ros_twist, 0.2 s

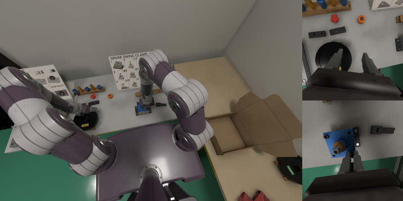R 349 -53 104, 1 1 -100, 1 -100 -1, 12. L 397 338 165, 36 -14 -92, -35 -94 0, 60. Base. Camera 5 -11 894, 45 -9 -89, -20 -98 0

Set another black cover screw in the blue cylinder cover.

right_twist: {linear: {x: -0.002, y: 0.003, z: -0.020}, angular: {x: 0.00, y: 0.00, z: 0.00}}
right_gripper: {position: 0.000}
left_twist: {linear: {x: 0.000, y: 0.000, z: 0.000}, angular: {x: 0.00, y: 0.00, z: 0.00}}
left_gripper: {position: 0.060}
cmd_vel: {linear: {x: 0.000, y: 0.000}, angular: {z: 0.00}}
